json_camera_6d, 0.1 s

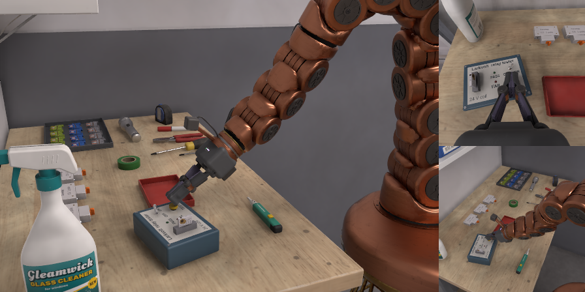R -88 99 842, -73 68 -8, -39 -33 86, 0. Camera 472, 1 -94 -35
{"arm": {"position": [-0.088, 0.099, 0.842], "rotation": [-0.560, -0.656, -0.506, -0.394, -0.326, 0.859], "gripper": 0.000}}

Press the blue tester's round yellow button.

{"arm": {"position": [-0.089, 0.099, 0.845], "rotation": [-0.564, -0.653, -0.505, -0.393, -0.326, 0.860], "gripper": 0.000}}
